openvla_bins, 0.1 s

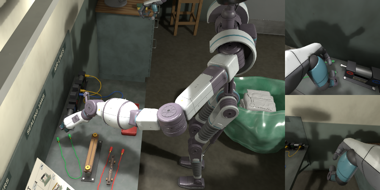R 27 -531 2230, -22 93 31, -92 -30 25, 11, tips 24 36 134, 26 81 135, 9 54 93. L -398 174 1787, -22 38 90, 84 -40 37, 11, tips 24 -36 133, 26 -81 135, 9 -54 92. Base. Camera 1464, 5 -73 -68

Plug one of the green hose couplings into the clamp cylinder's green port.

128 128 128 128 128 128 24 128 128 128 128 128 128 128 128 128 125 139 132 126 131 137 24 128 128 128 128 128 128 128 128 128 128 128 128
